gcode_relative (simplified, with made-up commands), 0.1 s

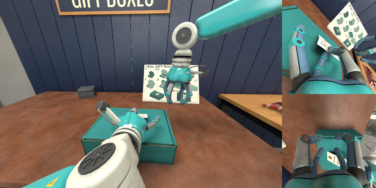R 510 -136 171, 1 1 -100, -66 76 0, 45, tips 0 -29 123, 29 0 123, 0 29 123, -29 0 123. L 438 18 138, 96 -8 -26, 26 -2 97, 0, tips 0 4 123, 76 0 122, 0 -4 122, -75 0 122. Base. Head 0 22. Camera 169 0 331, 93 0 -37, 0 -100 0

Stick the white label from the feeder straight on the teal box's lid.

T1 G91 G1 X0.0 Y0.0 Z0.0 A0.0 B0.0 C0.0 S45.1
T2 G91 G1 X-0.6 Y-0.1 Z-1.2 A0.2 B0.7 C0.0 S0.0
